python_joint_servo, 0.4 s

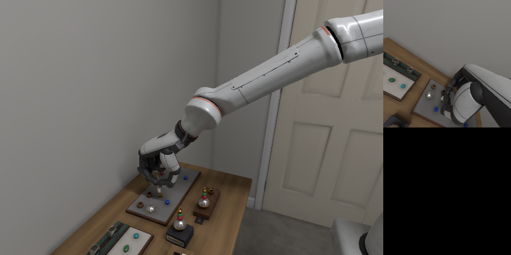R joints -4 13 109 -21 24 15, 684 47 78, 1 0 -100, 100 -8 1, 0, tips 24 55 155, 27 76 157, 9 64 91, -14 60 82, -31 59 74. Torso joints 461. Camera 391 516 497, 34 -85 -39, -93 -38 1
arm.servo_j([-0.074, 0.233, 1.907, -0.372, 0.418, 0.264])
arm.gripper.move(0.000)
arm.move_thumb(0.024, 0.055, 0.155)
arm.move_index(0.027, 0.076, 0.157)
arm.move_middle(0.009, 0.064, 0.091)
arm.move_ring(-0.014, 0.060, 0.082)
arm.move_little(-0.031, 0.059, 0.074)
torso.move(0.461)

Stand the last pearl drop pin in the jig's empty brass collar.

arm.servo_j([0.065, 0.006, 2.127, -0.057, 0.416, -0.173])
arm.move_thumb(0.025, 0.058, 0.152)
arm.move_index(0.027, 0.072, 0.154)
arm.move_ring(-0.014, 0.060, 0.081)
arm.move_little(-0.030, 0.059, 0.075)
